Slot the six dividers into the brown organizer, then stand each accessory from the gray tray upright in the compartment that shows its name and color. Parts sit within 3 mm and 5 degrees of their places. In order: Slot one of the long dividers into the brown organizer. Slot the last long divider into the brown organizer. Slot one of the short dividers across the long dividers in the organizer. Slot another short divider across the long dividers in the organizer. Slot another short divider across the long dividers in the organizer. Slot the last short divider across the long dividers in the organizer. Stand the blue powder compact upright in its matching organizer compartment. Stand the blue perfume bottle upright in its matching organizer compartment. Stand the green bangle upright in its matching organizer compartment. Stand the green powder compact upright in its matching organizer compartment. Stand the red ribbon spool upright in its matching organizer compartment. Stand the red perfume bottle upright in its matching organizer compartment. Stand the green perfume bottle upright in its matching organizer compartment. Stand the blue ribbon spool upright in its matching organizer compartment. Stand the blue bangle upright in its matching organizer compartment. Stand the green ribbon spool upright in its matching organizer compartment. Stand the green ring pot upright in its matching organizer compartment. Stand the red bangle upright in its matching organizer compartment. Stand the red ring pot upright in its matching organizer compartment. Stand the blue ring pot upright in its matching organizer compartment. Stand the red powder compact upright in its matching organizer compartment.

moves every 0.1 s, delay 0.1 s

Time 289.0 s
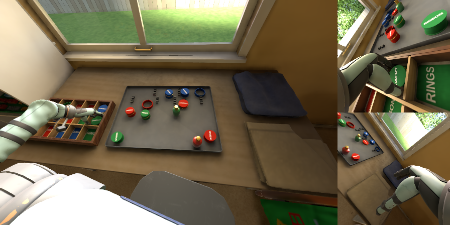C556 R601555253500600499492501600081t513490603i518589604m503590605e597519158 L392633326500600500423500437045t513500605i513422605m505463562e367575243

L500496499
L500484499
L502471499
L512463497500502500500
L524461495500505500500
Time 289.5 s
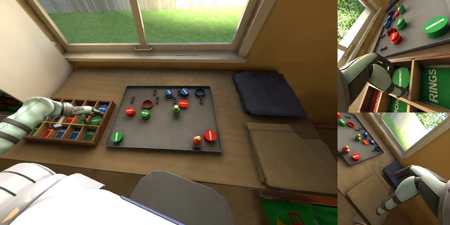C556 R601555253500600499492501600081t513490603i518589604m503590605e597519158 L393625326500600500422500437044t513500605i513422605m505464562e365568242

L538469493500509500500
L548480491500511500500
L552489490500513499500
L554494490500514499500
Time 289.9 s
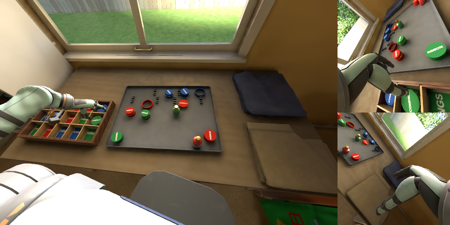C556 R601556253500600499492501600081t513490603i518589604m503590605e597519159 L410614323499600501415499448044t513500605i513422605m505464562e364562247

L555496490500514499500
L555498490499515499500
L555498490499516499500
L555498491500517499500
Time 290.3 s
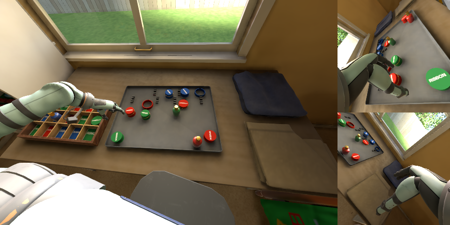C556 R601555253500600499492501600081t513490603i518589604m503590605e597519158 L434613319499600500405499468044t513500605i513422605m505464562e366557262

L555498490500517499500
L554499490500517499500
L554498490500517499500
L555498490500517499500
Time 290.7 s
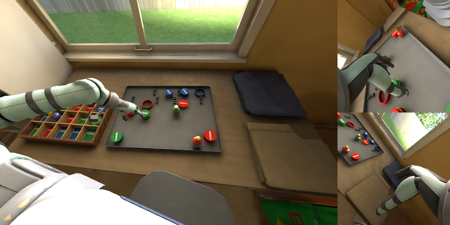C556 R601556253500600499492501600081t513490603i518589604m503590605e597519158 L458613315499600500400499493044t513500605i513422605m505464562e374561282

L556498490500517499500
L556498490500518499500e546540542
L556498490500517499500
L555498490500516499500
